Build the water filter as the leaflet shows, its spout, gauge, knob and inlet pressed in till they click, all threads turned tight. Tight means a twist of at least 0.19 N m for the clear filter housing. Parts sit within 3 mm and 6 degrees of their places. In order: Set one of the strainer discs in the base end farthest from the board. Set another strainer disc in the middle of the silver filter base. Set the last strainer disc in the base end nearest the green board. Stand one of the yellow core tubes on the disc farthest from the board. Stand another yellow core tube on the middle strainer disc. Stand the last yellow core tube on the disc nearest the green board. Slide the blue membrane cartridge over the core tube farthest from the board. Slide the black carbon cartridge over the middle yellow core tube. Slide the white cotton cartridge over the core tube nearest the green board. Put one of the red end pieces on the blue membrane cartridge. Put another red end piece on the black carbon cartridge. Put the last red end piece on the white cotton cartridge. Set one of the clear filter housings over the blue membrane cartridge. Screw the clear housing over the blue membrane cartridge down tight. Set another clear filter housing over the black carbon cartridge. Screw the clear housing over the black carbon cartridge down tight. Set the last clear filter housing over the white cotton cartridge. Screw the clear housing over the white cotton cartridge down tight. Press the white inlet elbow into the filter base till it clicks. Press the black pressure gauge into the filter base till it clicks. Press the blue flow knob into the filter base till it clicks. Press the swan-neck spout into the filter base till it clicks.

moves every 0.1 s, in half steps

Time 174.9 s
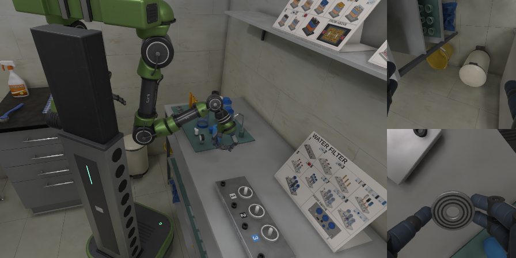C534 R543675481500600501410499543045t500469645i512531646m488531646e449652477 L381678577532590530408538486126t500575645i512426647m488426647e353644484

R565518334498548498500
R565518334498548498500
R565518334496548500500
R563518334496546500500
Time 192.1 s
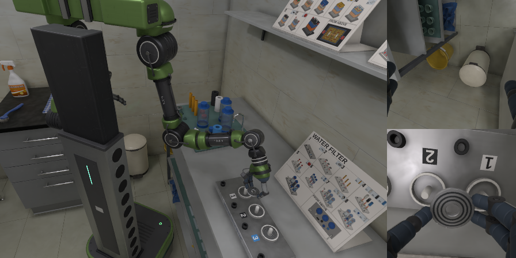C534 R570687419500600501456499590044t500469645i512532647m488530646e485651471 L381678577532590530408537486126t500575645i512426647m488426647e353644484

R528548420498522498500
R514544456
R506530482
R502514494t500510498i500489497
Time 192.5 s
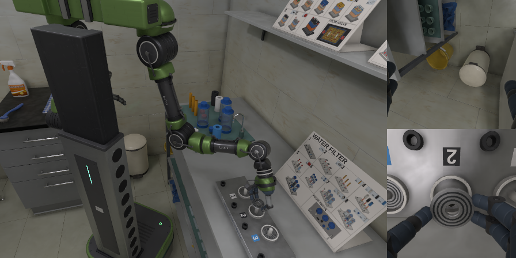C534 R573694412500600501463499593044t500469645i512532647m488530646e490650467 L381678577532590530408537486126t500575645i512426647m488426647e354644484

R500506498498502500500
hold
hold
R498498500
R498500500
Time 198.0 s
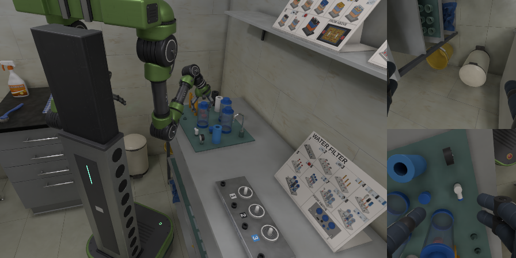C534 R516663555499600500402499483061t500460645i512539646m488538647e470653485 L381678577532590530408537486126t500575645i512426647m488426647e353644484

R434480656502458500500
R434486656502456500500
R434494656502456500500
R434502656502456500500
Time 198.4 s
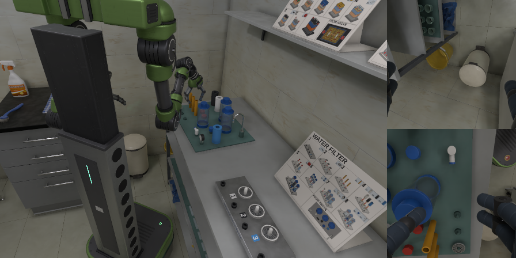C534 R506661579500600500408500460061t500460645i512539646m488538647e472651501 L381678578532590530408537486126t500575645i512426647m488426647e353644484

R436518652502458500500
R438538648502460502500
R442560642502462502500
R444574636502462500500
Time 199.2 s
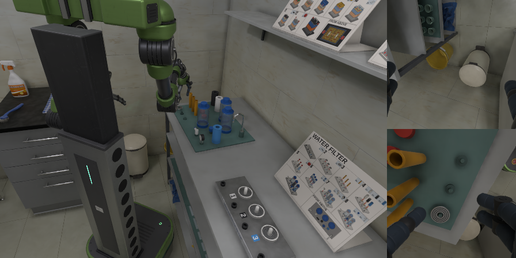C534 R487679624500600498432499427061t500460645i512539646m488538647e470640527 L381678578532590530408537486126t500575645i512426647m488426647e353644484

R452590616504466500500
R458590598504472500500
R470582566504480502500
R482572536
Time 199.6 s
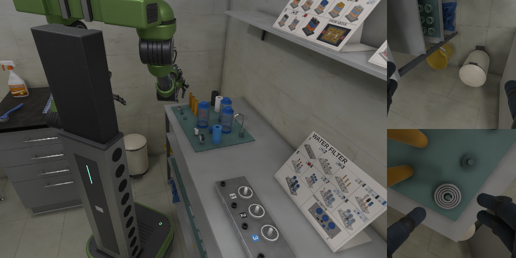C534 R481693641500600499445499417061t500460645i512539646m488538647e468631540 L381678578532590530408537486126t500575645i512426647m488426647e353644484

R492548514
R498526504
R500510500
hold
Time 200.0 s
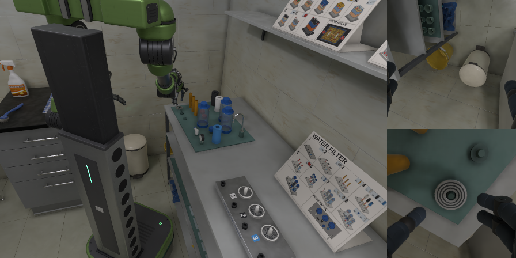C534 R479699643500600500447500415061t500460645i512539646m488538647e468628542 L381678578532590530408537486126t500575645i512426647m488426647e353644484

hold
hold
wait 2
R502498496
R504498496
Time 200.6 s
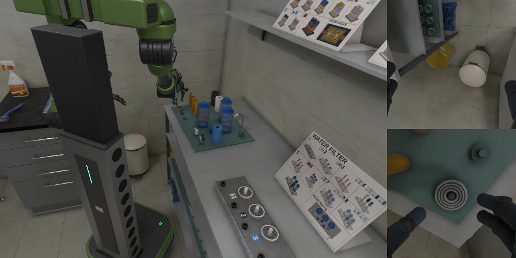C534 R480699643500600500447500415061t500460645i512539646m488538647e468629542 L381678578532590530408537486126t500575645i512426647m488426647e353644484

hold
hold
hold
hold
R500508498
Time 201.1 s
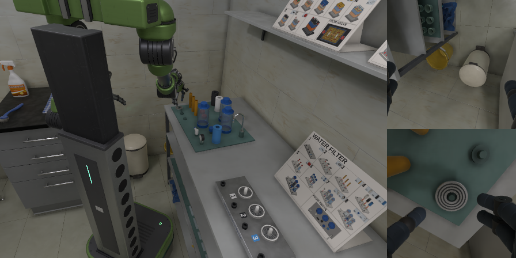C534 R480699643500600500447500415061t500460645i512539646m488538647e469629542 L381678578532590530408537486126t500575645i512426647m488426647e353644484

R500520496
R500534498
R500540498500500498500
R500542498
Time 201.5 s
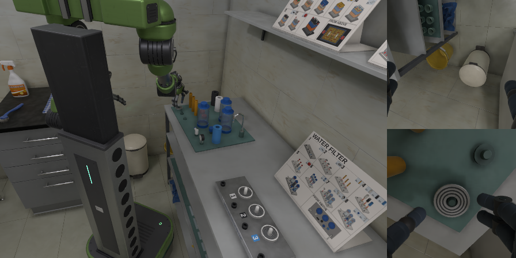C534 R480704643500600500447500415061t500460645i512539646m488538647e469627544 L381678578532590530408537486126t500575645i512426647m488426647e353644484

R500540496
R500532498
R500524498
R500516496
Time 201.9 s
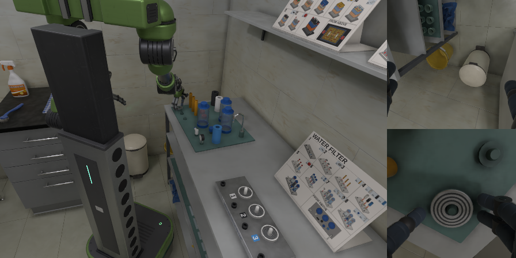C534 R480710643500600500447500415061t500460645i512539646m488538647e468625546 L381678578532590530408537486126t500575645i512426647m488426647e353644484

hold
hold
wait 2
Rt500508500i500492500m500492500
Rt500502500i500498500m500498500
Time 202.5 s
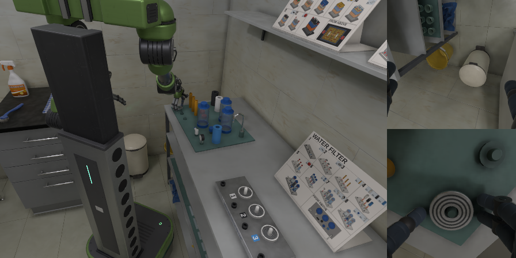C534 R480711642500600500447500415059t500461645i512538646m488537647e468624546 L381678578532590530408537486126t500575645i512426647m488426647e353644484

Rt500506500i500496500m500496500
Rt500505500i500495500m500495500
Ri500495500
Rt500505500i500495500m500495500
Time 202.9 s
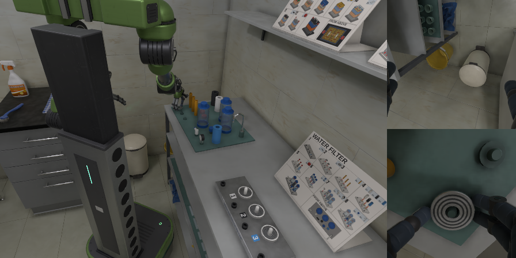C534 R480711642500600500447500415047t500468645i512532647m488532647e468624546 L381678578532590530408537486126t500575645i512426647m488426647e353644484

Rt500502500i500499500m500499500
R500498498t500506499i500496499m500496499
Rt500510497i500492498m500493498
Rt500511497m500492498
Rt500511497i500491498m500492498
hold
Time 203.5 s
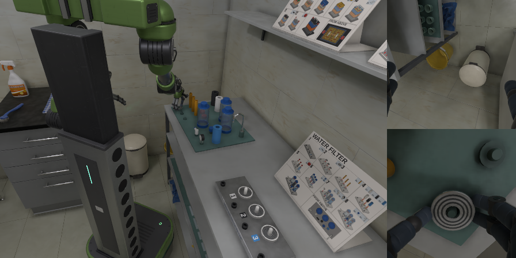C534 R480711642500600500447500415045t500469645i512532646m488531646e468624547 L381678578532590530408537486126t500575645i512426647m488426647e353644484

R500478498t500510498
R502446496500502500500
R508414478500506500500
R520396450500512500500
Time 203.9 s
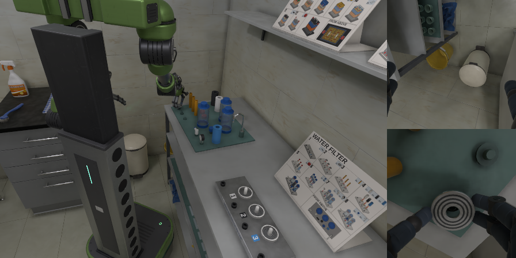C534 R480707643500600500446500416045t500469645i512532646m488531646e468628543 L381678578532590530408537486126t500575645i512426647m488426647e353644484

R532392420500520500500
R540394400500524502500
R544398390498528502500
R546402386498528500500
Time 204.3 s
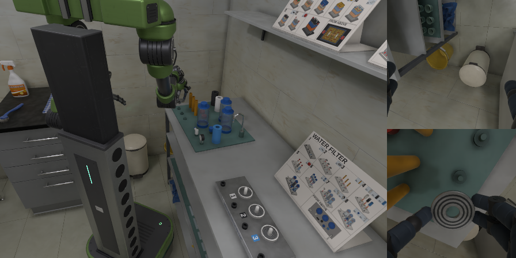C534 R486688629500600501437501423045t500469645i512532646m488531646e470639529 L381678577532590530408538486126t500575645i512426647m488426647e353644484

R546402386498530500500
R546402386498530500500
R546402386498530500500
R546404386498530500500
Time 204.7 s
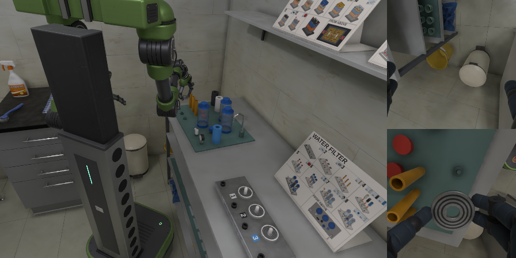C534 R493673612500600501425501434045t500469645i512532646m488531646e471645518 L381678578532590530408538486126t500575645i512426647m488426647e353644484

R550416380498532500500
R552436374498534500500
R556458366496536500500
R558478360496536500500
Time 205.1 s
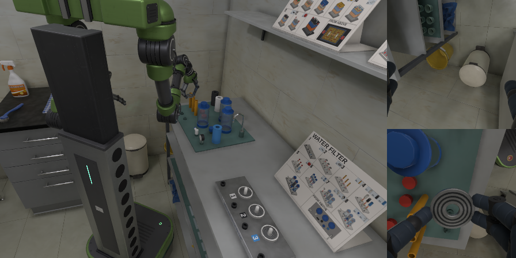C534 R501661593500600501415501448044t500469645i512532646m488530646e472648509 L381678578532590530408538486126t500575645i512426647m488426647e353644484

R558490356498538500500
R558498354498538500500
R558504356498538500500
R558514356498538500500
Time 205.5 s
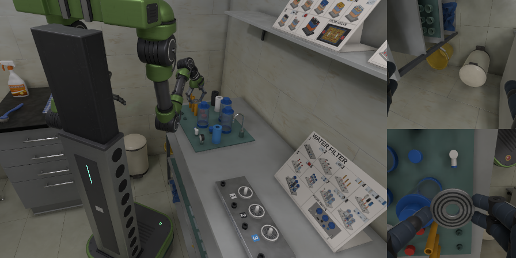C534 R510660571500600501406500466044t500469645i512532646m488530646e472652496 L381678577532590530408538486126t500575645i512426647m488426647e353644484

R560522358498538498500
R560526358498538498500
R558528358498538498500
R558528358498538500500
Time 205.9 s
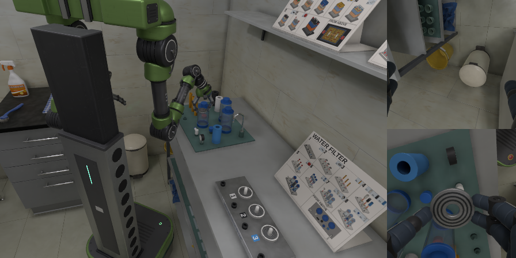C534 R519664549500600501401500485044t500469645i512532646m488530646e468653481 L381678577532590530408537486126t500575645i512426647m488426647e353644484

R556530358498538500500
R556530360498538500500
R556530360498538498500
R556528360498536498500
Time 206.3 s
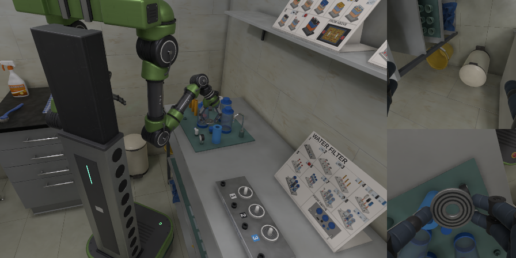C534 R528669527499600501400499506044t500469645i512532646m488530646e461653471 L381678577532590530408537486126t500575645i512426647m488426647e353644484

R558530358498536498500
R558530358498538498500
R558530358498538498500
R558530360498538498500
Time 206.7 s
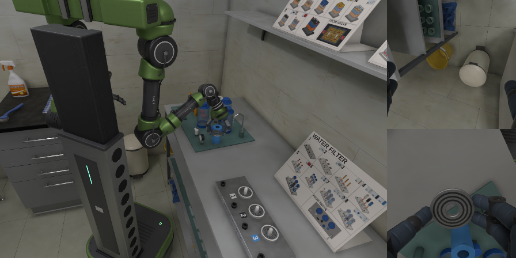C534 R538673505499600501403499526044t500469645i512532646m488530646e453652470 L381678577532590530408538486126t500575645i512426647m488426647e353644484

R558530360498536498500
R558530358498536498500
R558530358498538500500
R558530358498538500500
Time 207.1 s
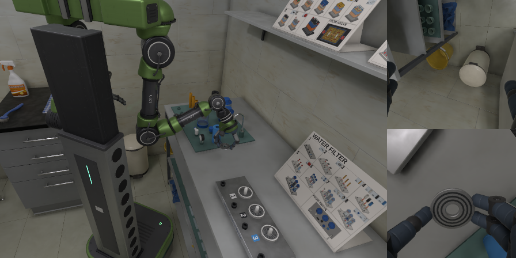C534 R545677486500600501409499542044t500469645i512532646m488530646e452652476 L381678577532590530408538486126t500575645i512426647m488426647e353644484

R558530358498538500500
R558530358498538498500
R558530358498538498500
R558530356496536498500
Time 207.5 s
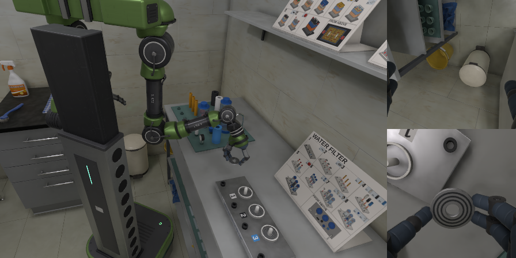C534 R556683462500600501421499562044t500469645i512532646m488530646e460653479 L381678577532590530408537486126t500575645i512426647m488426647e353644484

R556532362496536500500
R552536370498534500500
R542542396498528500500
R528548430
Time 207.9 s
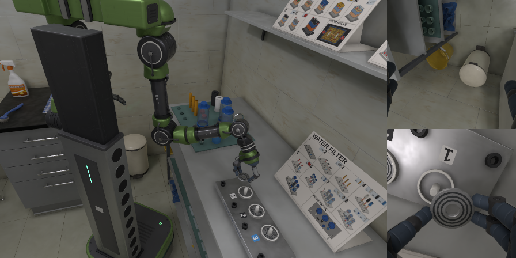C534 R564688442499600501434499575044t500469645i512532646m488530646e472653477 L381678577532590530408537486126t500575645i512426647m488426647e353644484

R516544462i500490498m500494499
R506530484498504498500
hold
hold
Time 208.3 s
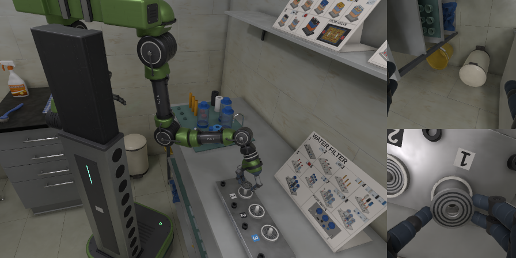C534 R566694437500600500437500577044t500469645i512532646m488530646e474653476 L381678577532590530408537486126t500575645i512426647m488426647e353644484

hold
hold
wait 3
R496500502
hold
